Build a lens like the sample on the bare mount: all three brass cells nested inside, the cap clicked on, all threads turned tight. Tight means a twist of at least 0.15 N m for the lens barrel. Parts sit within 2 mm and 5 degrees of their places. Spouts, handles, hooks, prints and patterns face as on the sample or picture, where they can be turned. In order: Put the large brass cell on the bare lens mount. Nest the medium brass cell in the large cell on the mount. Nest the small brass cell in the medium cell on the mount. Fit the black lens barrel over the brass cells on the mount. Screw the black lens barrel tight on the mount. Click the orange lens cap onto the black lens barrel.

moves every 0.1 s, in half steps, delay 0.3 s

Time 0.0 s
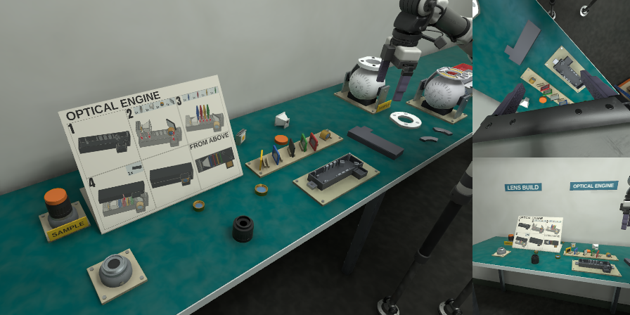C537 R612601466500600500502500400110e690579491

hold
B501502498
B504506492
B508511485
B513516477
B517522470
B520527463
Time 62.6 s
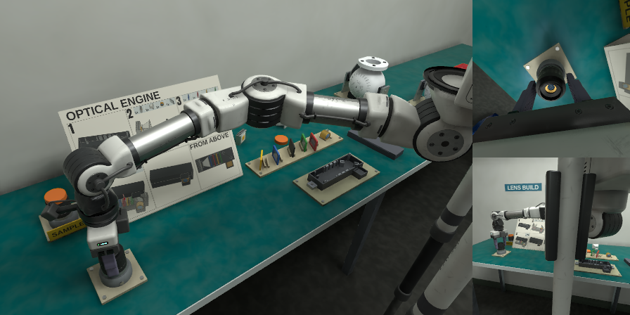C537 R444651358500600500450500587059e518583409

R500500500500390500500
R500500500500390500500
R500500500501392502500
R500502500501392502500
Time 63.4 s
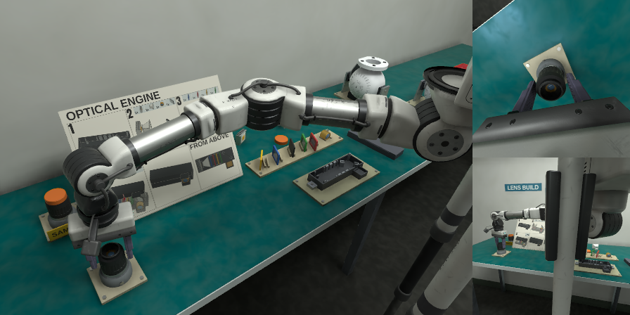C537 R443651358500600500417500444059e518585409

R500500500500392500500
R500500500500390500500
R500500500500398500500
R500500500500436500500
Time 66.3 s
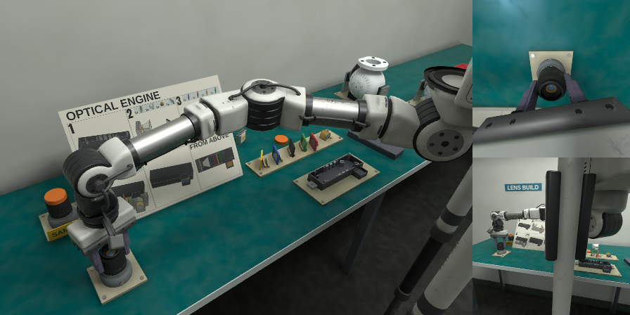C537 R444651358500600501420500439050e518585409

R500500500500538500500
R500500500498536501500
R500500500500536500500
R500500500500540500500
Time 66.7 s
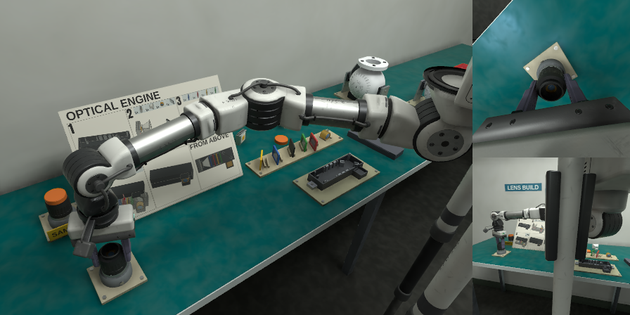C537 R444652358500600500402500482050e518584409

R500500500498566501500
R500500500500594500500
R500500500500606500500
R500500500498608501500
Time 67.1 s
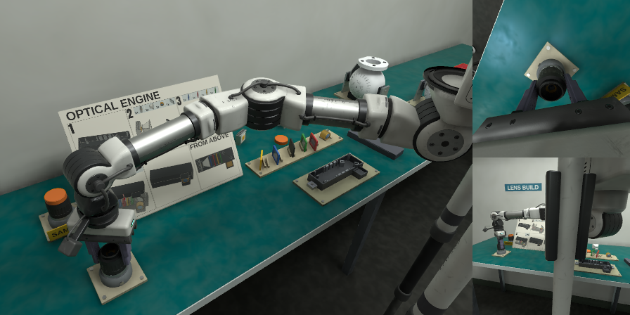C537 R444652358500600500402500519050e518584409

R500500500500610500500
R500500500500604500500
R500500500498578501500
R500500500500552500500
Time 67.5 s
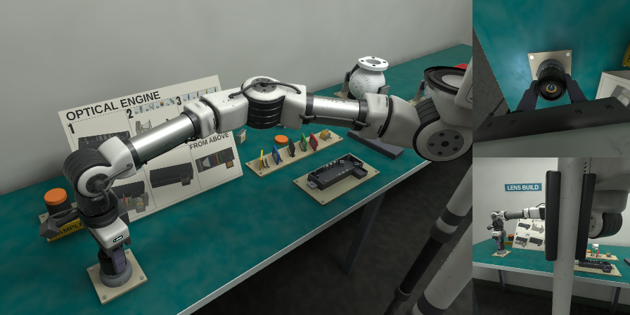C537 R444652358500600500446500584050e518583409

R500500500500540500500
R500500500500536500500
R500500500500536500500
R500500500500540500500
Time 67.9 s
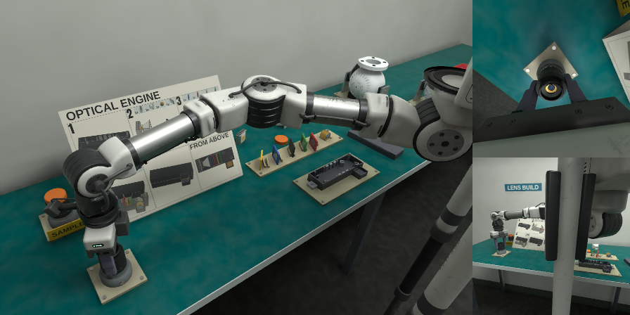C537 R444652358500600500490500599050e518583409

R500500500500566500500
R500500500498588501500
R500500500500576500500
R500500500500552500500
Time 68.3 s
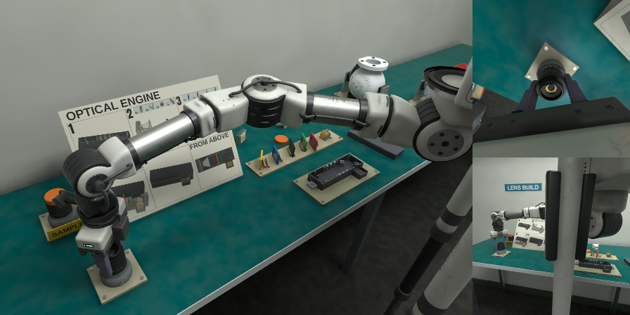C537 R444652358500600500526500597050e518582408

R500500500498538501500
R498500501500536500500
R498500501500536500500
R500500500498540501500
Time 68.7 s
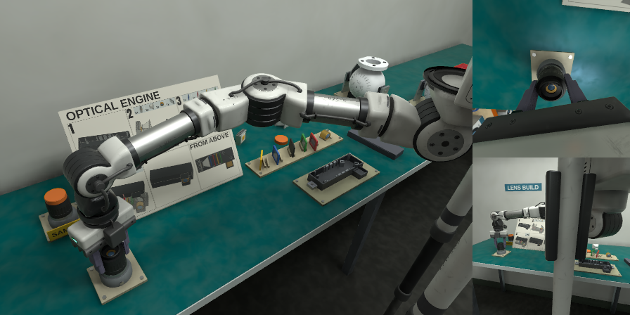C537 R444652358500600500566500575050e518582408

R500500500498566501500
R500500500500594500500
R500500500500606500500
R500500500498610501500
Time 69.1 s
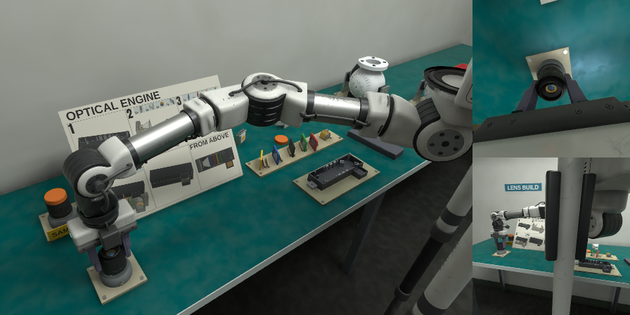C537 R444652358500600500588500547050e518581408

R500500500498610501500
R500500500500602500500
R500500500500564500500
hold
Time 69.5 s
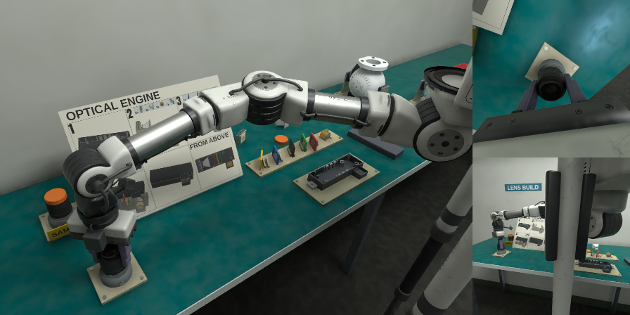C537 R444652358500600500595500468050e518580408

hold
hold
R500500500500500500510
R500500500500500500509
